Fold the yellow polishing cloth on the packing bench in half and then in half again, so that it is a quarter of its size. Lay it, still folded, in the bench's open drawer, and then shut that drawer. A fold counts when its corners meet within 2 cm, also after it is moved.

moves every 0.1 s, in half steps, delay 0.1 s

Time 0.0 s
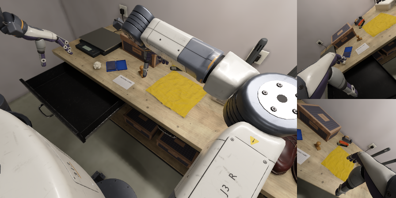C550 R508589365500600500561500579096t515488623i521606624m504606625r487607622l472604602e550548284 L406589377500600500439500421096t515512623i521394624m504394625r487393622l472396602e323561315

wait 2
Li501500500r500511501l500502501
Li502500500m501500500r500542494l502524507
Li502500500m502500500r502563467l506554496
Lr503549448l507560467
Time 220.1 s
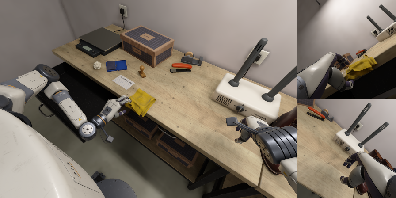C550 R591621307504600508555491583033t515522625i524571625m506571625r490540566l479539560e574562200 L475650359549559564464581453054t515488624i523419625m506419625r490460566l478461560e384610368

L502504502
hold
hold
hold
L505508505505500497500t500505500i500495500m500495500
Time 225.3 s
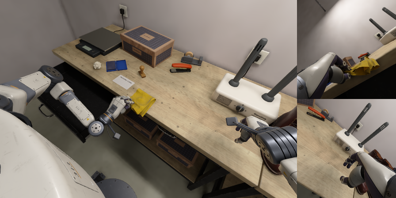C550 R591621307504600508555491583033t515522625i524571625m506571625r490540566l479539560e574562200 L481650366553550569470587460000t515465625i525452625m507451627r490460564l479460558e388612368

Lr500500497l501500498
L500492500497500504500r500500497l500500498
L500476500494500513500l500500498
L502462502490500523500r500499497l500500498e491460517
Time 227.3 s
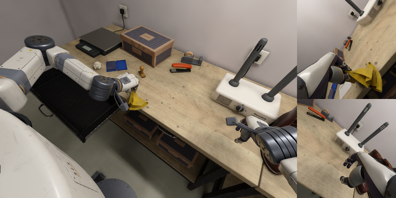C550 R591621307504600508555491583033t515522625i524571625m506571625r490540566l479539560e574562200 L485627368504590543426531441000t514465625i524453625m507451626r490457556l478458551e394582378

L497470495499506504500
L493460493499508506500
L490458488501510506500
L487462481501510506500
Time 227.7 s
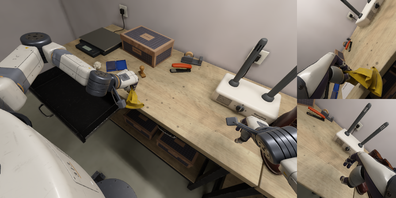C550 R591621307504600508555491583033t515522625i524571625m506571625r490540566l479539560e574562200 L484621367503591542422528444000t514465625i524453625m507451626r490457556l478458551e393579378

L484466475499510506500
L482472476499508506500e490474500
L483478481499506506500
L490488488
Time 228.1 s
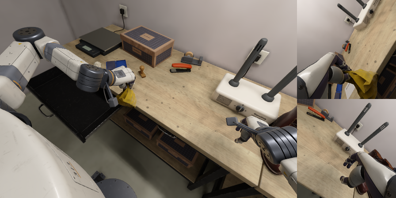C550 R591621307504600508555491583033t515522625i524571625m506571625r490540566l479539560e574562200 L481614362502591542417525450000t514465625i524453625m507451626r490457556l478458551e391574377

hold
hold
hold
hold
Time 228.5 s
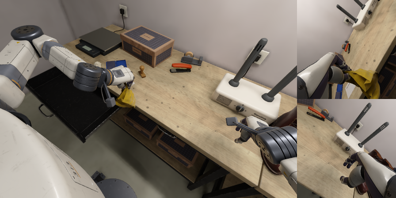C550 R591621307504600508555491583033t515522625i524571625m506571625r490540566l479539560e574561200 L480613361501591542417524450000t514465625i524453625m507451626r490457556l478458551e390572377

B500501501
B500508510
B500521527
B500535544
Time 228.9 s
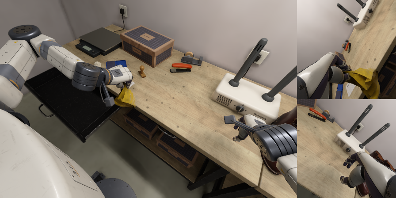C550 R589622311504600508553491584033t515522625i524571625m506571625r490540566l479539560e574561203 L477613362500591542418524449000t514465625i524453625m507451626r490457556l478458551e388572378

B501545556
B504549560
B506545557
B506536547
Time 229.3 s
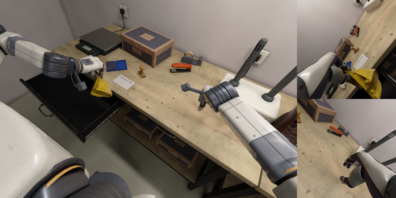C550 R558621348503600508538491592033t515522625i524571625m506571625r490540566l479539560e565561235 L439613381494591541428524435000t514465625i524453625m507451626r490457556l478458551e354572379

B504523531
hold
hold
hold
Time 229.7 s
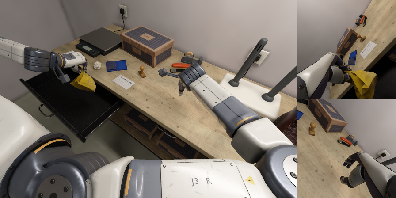C550 R544621363503600508531491595033t515522625i524571625m506571625r490540566l479539560e557561256 L423613387491591541433524430000t514465625i524453625m507451626r490457556l478458551e333572378

hold
hold
hold
hold
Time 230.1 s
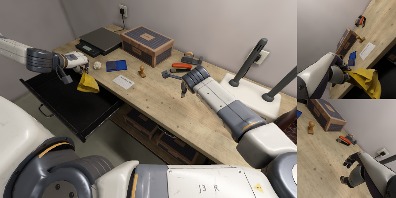C550 R546621362502600509531491595033t515522625i524571625m506571625r490540566l479539560e558561255 L425613386490591541433524430000t514465625i524453625m507451626r490457556l478458551e334572378

hold
hold
hold
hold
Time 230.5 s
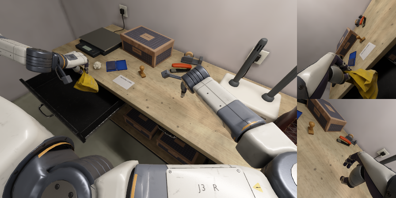C550 R546621362502600509531491595033t515522625i524571625m506571625r490540566l479539560e558561255 L425613386490591541432524430000t514465625i524453625m507451626r490457556l478458551e334572378

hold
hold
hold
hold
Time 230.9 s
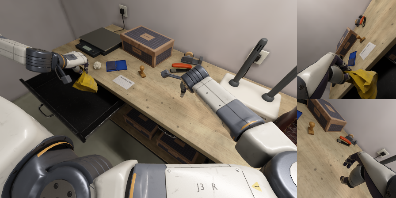C550 R546621362502600509531491595033t515522625i524571625m506571625r490540566l479539560e558561255 L425613386490591541433524430000t514465625i524453625m507451626r490457556l478458551e334572378

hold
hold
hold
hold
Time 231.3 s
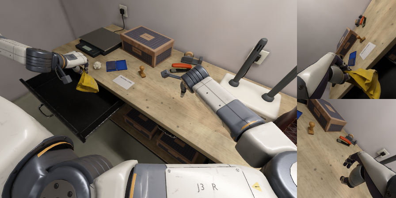C550 R546621362502600509531491595033t515522625i524571625m506571625r490540566l479539560e558561255 L425613386490591541433524430000t514465625i524453625m507451626r490457556l478458551e334572378

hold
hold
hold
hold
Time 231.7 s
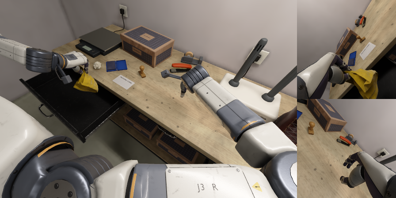C550 R546621362502600509531491595033t515522625i524571625m506571625r490540566l479539560e558561255 L425613386490591541433524430000t514465625i524453625m507451626r490457556l478458551e334572378

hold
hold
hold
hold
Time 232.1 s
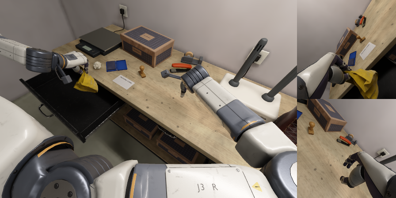C550 R546621362502600509531491595033t515522625i524571625m506571625r490540566l479539560e558561255 L425613386490591541433524430000t514465625i524453625m507451626r490457556l478458551e334572378

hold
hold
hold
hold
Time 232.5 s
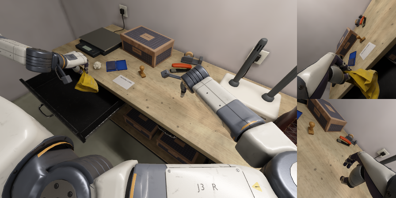C550 R546621362502600509531491595033t515522625i524571625m506571625r490540566l479539560e558561255 L425613386490591541433524430000t514465625i524453625m507451626r490457556l478458551e334572378

L498506498500508500500
L495514495500518500500
L491522492500528500500
L491528492500534498500
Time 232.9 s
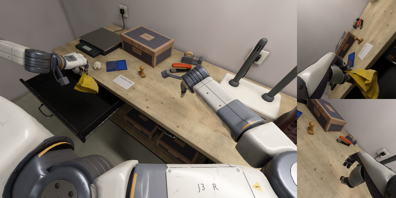C550 R546621362502600509531491595033t515522625i524571625m506571625r490540566l479539560e558561255 L424615385494591541427524436000t514465625i524453625m507451626r490457556l478458551e331573377

L491530492500538498500
L492528490500538498500
L490528490500538498500
L490530490500538498500
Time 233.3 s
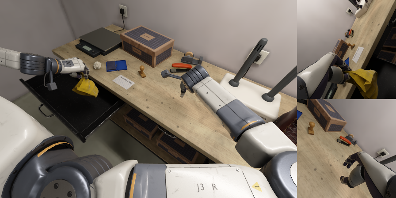C550 R546621362502600509531491595033t515522625i524571625m506571625r490540566l479539560e558561255 L423621383506591542413525458000t514465625i524453625m507451626r490457556l478458551e318576369

L489530492498540498500
L491530492498540500500
L491530492500538500500
L492530490500538498500
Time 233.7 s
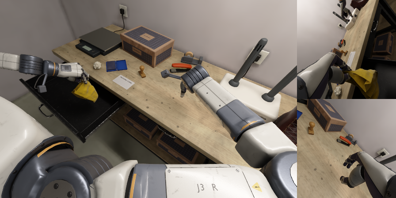C550 R546621362502600509531491595033t515522625i524571625m506571625r490540566l479539560e558561255 L421628381517591538404525484000t514465625i524453625m507451626r490457556l478458551e308577360

L492530490500540498500e484484485
L491528492500538498500
L493524495500534498500
L495524495500532500500
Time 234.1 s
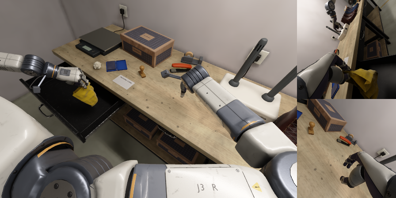C550 R546621362502600509531491595033t515522625i524571625m506571625r490540566l479539560e558561255 L420634379528590532404526510000t514465625i524453625m507451626r490457556l478458551e305574357

L494524497500530500500
L494524497500530500500
L495524495500532500500
L495524495500536498500
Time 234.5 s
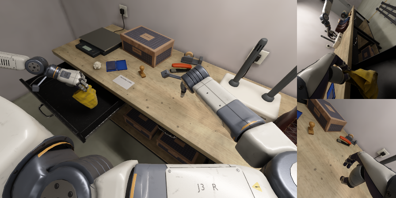C550 R546621362502600509531491595033t515522625i524571625m506571625r490540566l479539560e558561255 L419639379535590526409526531000t514465625i524453625m507451626r490457556l478458551e306572358

L493528495498536498500
L493538495496532497500
L492546497492524497500
L491550503491518494500
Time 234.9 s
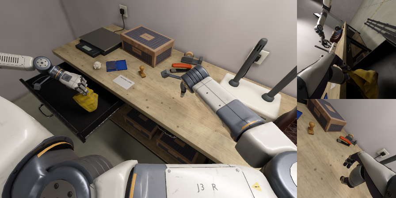C550 R546621362502600509531491595033t515522625i524571625m506571625r490540566l479539560e558561255 L418646377541590515419528551000t514465625i524453625m507451626r490457556l478458551e308578359

L488550508491514494500
L487548514491512496500
L485546518491508496500
L482542521489504496500
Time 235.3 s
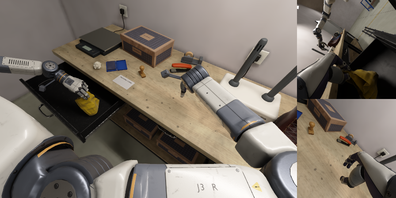C550 R546621362502600509531491595033t515522625i524571625m506571625r490540566l479539560e558561255 L415656379545589504425535556000t514465625i524453625m507451626r490457556l478458551e311585361

L479542525489502496500
L481540525489500496500e512538500
L479540525488500498500e513542498
L479536525488500498500e513540498
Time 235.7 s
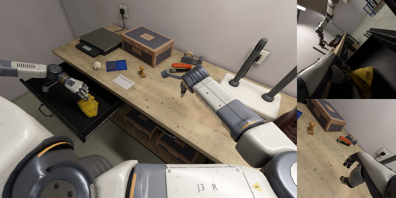C550 R546621362502600509531491595033t515522625i524571625m506571625r490540566l479539560e558561255 L411665383548588496427542554000t514465625i524453625m507451626r490457556l478458551e313592362

L484532523491500496500e513534498
L489520514494500499500e510522500
L497508506498500500500
hold
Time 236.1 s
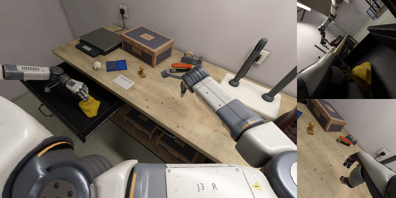C550 R546621362502600509531491595033t515522625i524571625m506571625r490540566l479539560e558561255 L408670387549586490428547551000t514465625i524453625m507451626r490457556l478458551e316599362

hold
hold
L496488497500494500500
L491478494498486502500
L482480489498476502500e458488464
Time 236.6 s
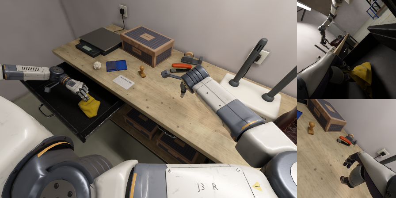C550 R546621362502600509531491595033t515522625i524571625m506571625r490540566l479539560e558561255 L408669387550586491427547550000t514465625i524453625m507451626r490457556l478458551e315599361

L478490484498470502500e452494453
L475496481498468502500e454494451
L478498484498470502500
L486500489498482500500
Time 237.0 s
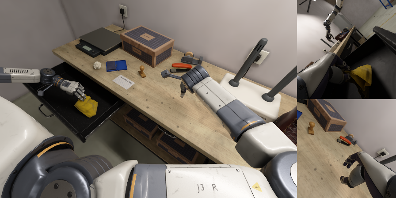C550 R546621362502600509531491595033t515522625i524571625m506571625r490540566l479539560e558561255 L404666384549587499418547534000t514465625i524453625m507451626r490457556l478458551e306596353

hold
hold
hold
hold
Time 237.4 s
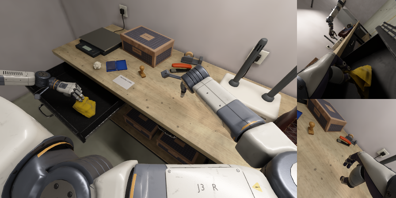C550 R546621362502600509531491595033t515522625i524571625m506571625r490540566l479539560e558561255 L402666383549587503416547527000t514465625i524453625m507451626r490457556l478458551e303595350

L498508512496504497500
L493518525493506495500e517534507
L494524533489508494500e525548509
L496526534489510494500e531552510
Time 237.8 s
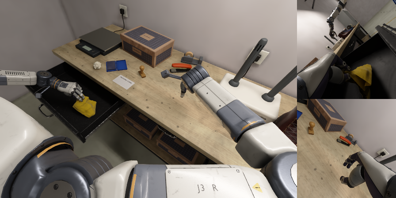C550 R546621362502600509531491595033t515522625i524571625m506571625r490540566l479539560e558561255 L402668386551586499417549528000t514465625i524453625m507451626r490457556l478458551e305598351

L502526537491510492500e538552513
L504526535492508490500e544554514
L506526534492508490500e549554513
L508528532491510492500e554554514
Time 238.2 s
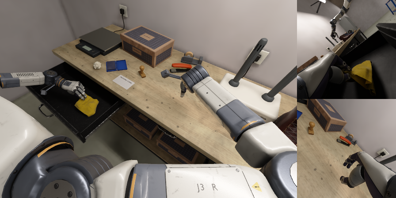C550 R546621362502600509531491595033t515522625i524571625m506571625r490540566l479539560e558561255 L402673393556582490422556529000t514465625i524453625m507451626r490457556l478458551e313609353

L510528532493510493500e560552517
L511530530493508495500e564548518
L512530526493508495500e570544519
L512528523493508495500e572536519
